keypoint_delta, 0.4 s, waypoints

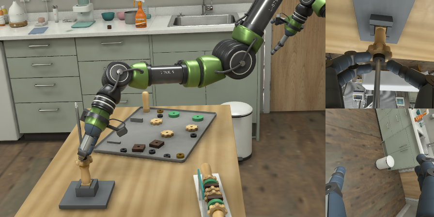R 457 434 1960, -45 54 71, 19 -72 67, 126, tips 0 -75 146, 12 74 147, -12 74 147. L -251 547 1119, -45 89 4, -8 0 -100, 23, tips 0 20 129, 12 -22 131, -12 -20 131. Base. Camera 675, -2 35 94, 100 6 0

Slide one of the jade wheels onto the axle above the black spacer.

R501500501499500498497501500t500500500i500500500m500500500 L501499501500499504499499495t500501501i500502500m500500500 B500500500
